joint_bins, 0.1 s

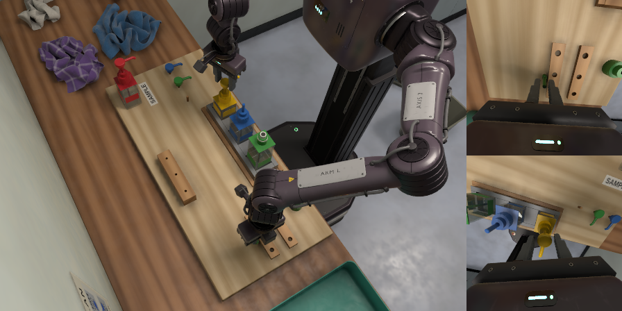R joints 112 31 -115 121 -69 12 156, 378 -95 203, -4 0 -100, 36 -93 -2, 40. L joints 97 47 -126 87 -60 6 41, 509 311 81, 0 0 -100, -100 -1 0, 16. Torso joints 790. Base. Camera 770 558 1168, -26 -40 -88, -86 50 3

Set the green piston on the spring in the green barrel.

128 128 128 128 128 128 128 93 128 128 128 128 128 128 128 2 128 128 128 128
